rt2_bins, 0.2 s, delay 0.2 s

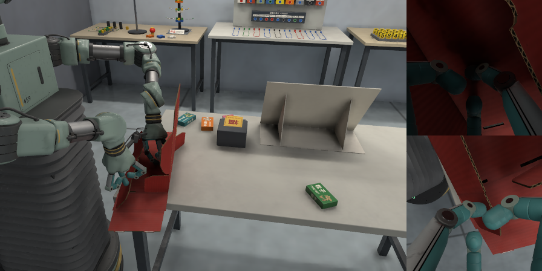R 450 -143 840, -2 24 -97, 69 -70 -18, 15, tips 0 8 141, 17 10 109, -17 9 109. L 497 37 794, 11 -38 -92, -99 -11 -7, 12, tips 0 -5 142, 16 -9 108, -17 -10 109. Base. Camera 808 -880 1469, -12 86 -50, 99 15 1

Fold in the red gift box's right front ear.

0 122 137 129 126 140 75 231 128 127 129 128 128 128 128 128 128 128 128 128 128 128 128 207 128 128 128 128 128 128 128 128 128 128 128 128
